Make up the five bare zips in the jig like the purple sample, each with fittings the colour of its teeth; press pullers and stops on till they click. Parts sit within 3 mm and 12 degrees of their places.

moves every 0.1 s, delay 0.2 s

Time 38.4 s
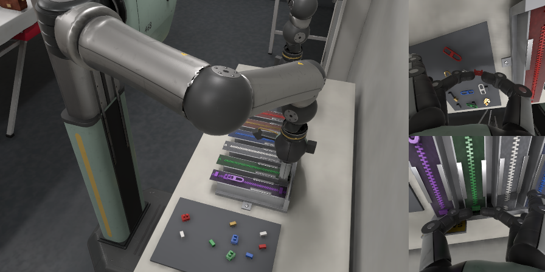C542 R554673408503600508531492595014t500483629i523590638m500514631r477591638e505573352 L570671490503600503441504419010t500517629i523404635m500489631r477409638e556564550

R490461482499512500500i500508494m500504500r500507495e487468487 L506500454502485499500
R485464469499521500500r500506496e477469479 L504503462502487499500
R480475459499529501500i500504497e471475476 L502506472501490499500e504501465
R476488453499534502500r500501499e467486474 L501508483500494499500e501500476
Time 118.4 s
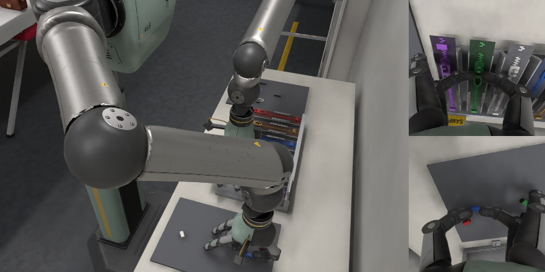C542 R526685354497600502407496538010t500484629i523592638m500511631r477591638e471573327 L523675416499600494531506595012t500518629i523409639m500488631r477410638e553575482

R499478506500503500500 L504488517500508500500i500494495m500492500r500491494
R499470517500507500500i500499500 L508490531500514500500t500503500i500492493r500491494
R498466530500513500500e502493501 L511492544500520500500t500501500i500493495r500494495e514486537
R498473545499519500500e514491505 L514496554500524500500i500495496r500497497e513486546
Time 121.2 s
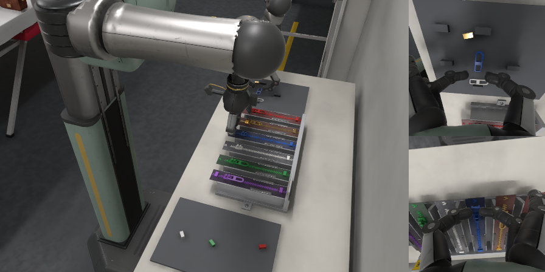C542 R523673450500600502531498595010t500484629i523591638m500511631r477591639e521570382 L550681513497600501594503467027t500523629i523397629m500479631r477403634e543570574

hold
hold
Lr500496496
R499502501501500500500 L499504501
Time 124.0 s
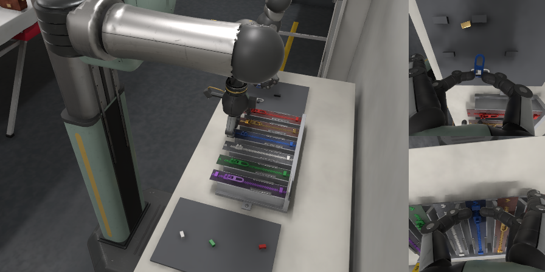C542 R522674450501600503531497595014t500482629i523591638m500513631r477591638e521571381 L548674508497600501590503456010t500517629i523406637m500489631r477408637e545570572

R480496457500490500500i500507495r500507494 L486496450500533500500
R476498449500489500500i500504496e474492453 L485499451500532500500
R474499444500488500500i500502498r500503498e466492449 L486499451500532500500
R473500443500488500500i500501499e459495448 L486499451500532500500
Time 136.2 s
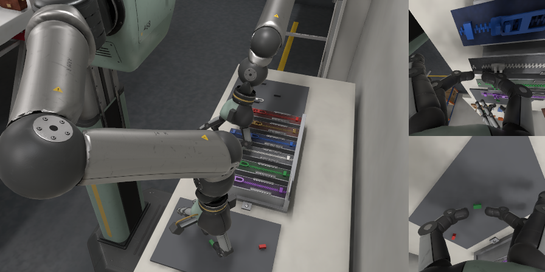C542 R505681361498600503444497583026t500477629i523603629m500521630r477603629e454571322 L516675432473593476583510445011t500517629i523407637m500489631r477407637e561583514

L499494502
L500492503
L502488505501497499500
L504485507504491498500t500497499i500501501m500503499r500499499
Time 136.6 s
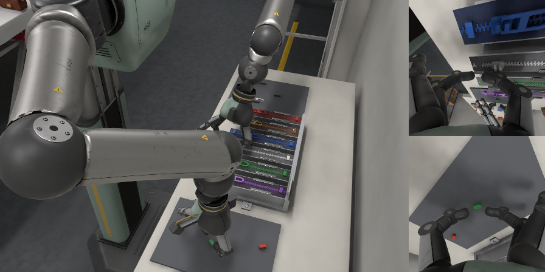C542 R505681361498600503444497583026t500477629i523603629m500521630r477603629e454571322 L516673432473593476583510445011t500517629i523408637m500489631r477408638e561583515

L509484513508482497500
L515486518511474496500
L518490521513470496500m500504498r500501501
L518494521513469498500e501486495
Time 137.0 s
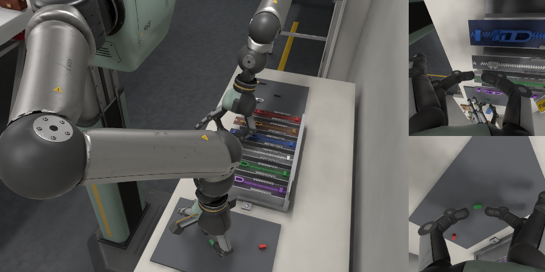C542 R505681361498600503444497583026t500477629i523603629m500521630r477603629e454571322 L520667437481596480593511464011t500517629i523409638m500489631r477408637e561578516

L518497521514468499500e500481496
L519498521514468501500r500499499e500478495
L519498521514468503500e500477497
L520499522513468505500e500482503
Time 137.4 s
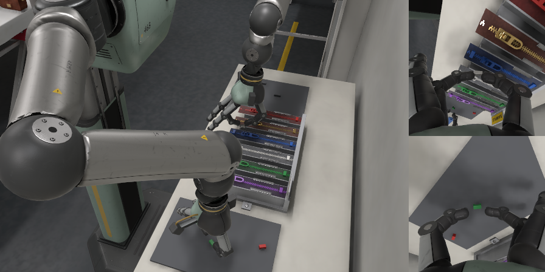C542 R505681361498600503444497583026t500477629i523603629m500521630r477603629e454572322 L528665445489599493598511513011t500517629i523409638m500489631r477408638e562572515

L519499521512469507500r500501500e500485506
L520499522511468508500e500493512
L520499522510469509500
L520499522509469510500
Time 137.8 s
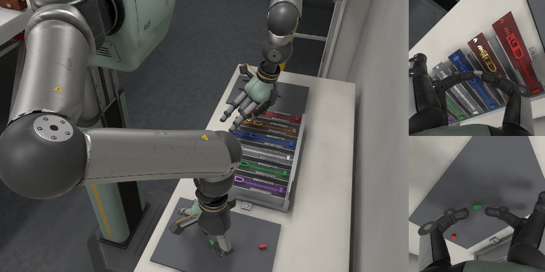C542 R505681361498600503444497583026t500477629i523603629m500521630r477603629e454571322 L537665455481598505579513560010t500516629i523409638m500489631r477408637e562563516

L520499522507468512500
L519500523505469512500
L519500523504469512500
L519500523502469513500
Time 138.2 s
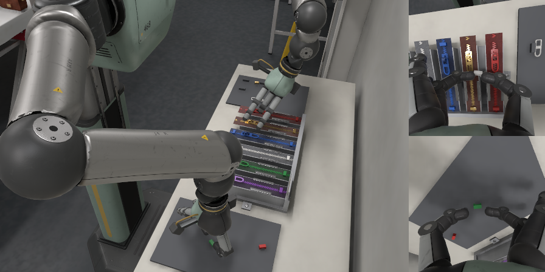C542 R505681361498600503444497583026t500477629i523603629m500521630r477603629e454571322 L546665464462592503539513591010t500516629i523409638m500489631r477409638e562566527

L520500523500469514500e492513535
L519501524499469514500e489512536
L519501524497468513500e486516541
L519502523495468513500e481518542
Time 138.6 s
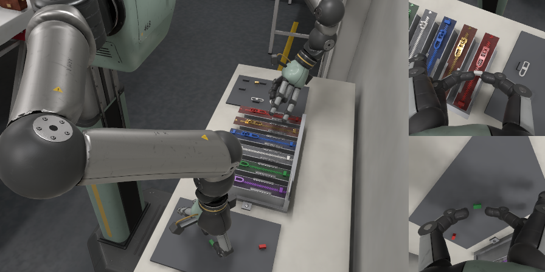C542 R505681361498600503444497583026t500477629i523603629m500521630r477603629e454571322 L555665474447583483490514599010t500516629i523409638m500489631r477409638e559572543

L518505524494469512500e478521541
L518508524492469511500
L517515523491469510500
L516522521491472508500
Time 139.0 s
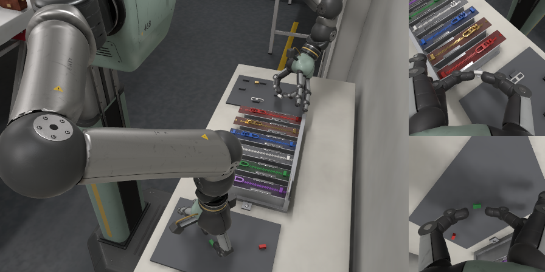C542 R505681361498600503444497583026t500477629i523603629m500521630r477603629e454571322 L565667484449568446437514577010t500516629i523409638m500489631r477409638e547582566

L511527516492479505500
L507528510495486503500
L503523504497492501500
L501514500
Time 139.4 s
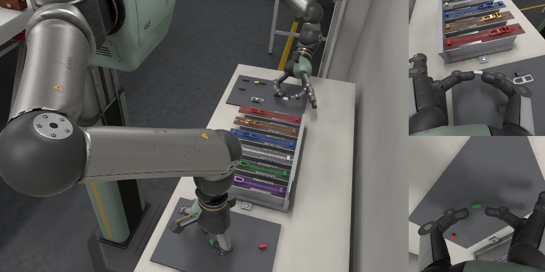C542 R505681361498600503444497583026t500477629i523603629m500521630r477603629e454571322 L570676491464557426416514552010t500516629i523409638m500489631r477409638e539589575

L499509499500499500500
L498506499500499500500
L498503500
L499501501
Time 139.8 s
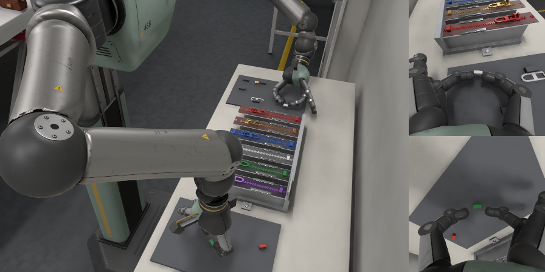C542 R505681361498600503444497583026t500477629i523603629m500521630r477603629e454571322 L571683491467555424413514548010t500516629i523409638m500489631r477409638e538594575

hold
hold
hold
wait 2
L498499499
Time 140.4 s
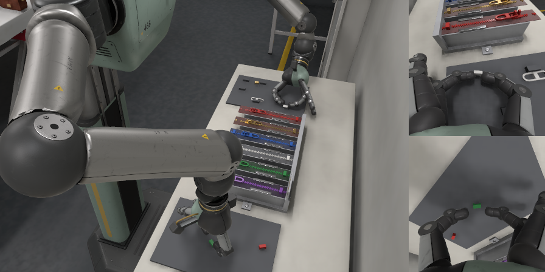C542 R505681361498600503444497583026t500477629i523603629m500521630r477603629e454571322 L571684492467555423413514547010t500516629i523409638m500489631r477409638e538595575

hold
hold
L499499500
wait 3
L499500500m500503499
Lt500499500m500501500
L499500500t500501500m500499500
